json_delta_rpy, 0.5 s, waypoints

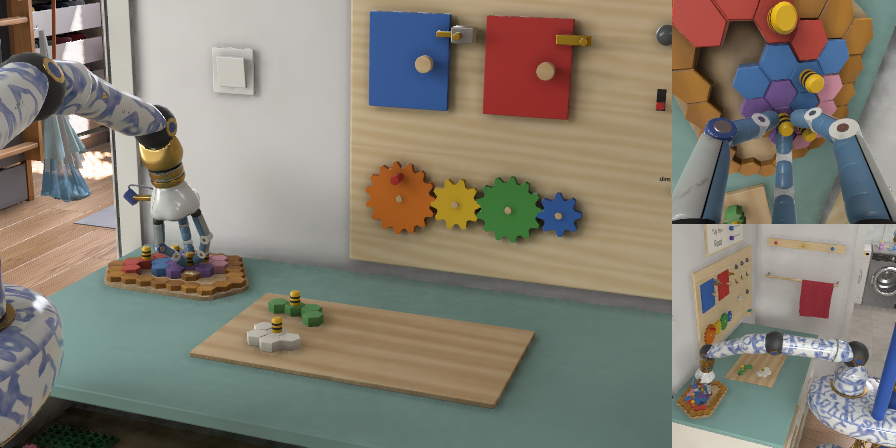R 745 62 41, 23 -9 -97, 81 -53 24, 15, tips 0 -14 146, 14 8 147, -13 8 146. Base. Camera -830 -822 641, 89 34 -29, 36 -93 0

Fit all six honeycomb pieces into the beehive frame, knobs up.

{"arm": {"position": {"x": -11.7, "y": -14.1, "z": 60.9}, "rotation": {"roll": -0.6, "pitch": -0.1, "yaw": 4.0}, "grip": 0.20, "thumb": {"thumb_x": 0.0, "thumb_y": -8.0, "thumb_z": 1.0}, "index": {"index_x": 4.7, "index_y": 2.8, "index_z": 0.4}, "middle": {"middle_x": -6.0, "middle_y": 3.0, "middle_z": 0.0}}, "base": {"forward": 0.0, "left": 0.1, "turn_left": 0.0}}
